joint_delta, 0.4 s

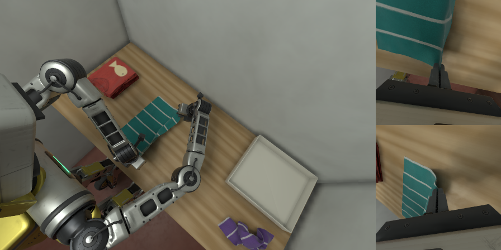R joints 74 21 -75 53 -82 80 -4, 568 -92 845, -8 44 -89, 49 -76 -42, 2. L joints 117 -16 -120 106 -68 52 107, 258 -85 847, 0 4 -100, 1 -100 -4, 2. Torso joints 363. Base. Camera 280 -298 1653, 31 17 -94, 64 -77 8

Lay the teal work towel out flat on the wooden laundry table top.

R491507480476479505431498 L393456518404441584512501 B500500500
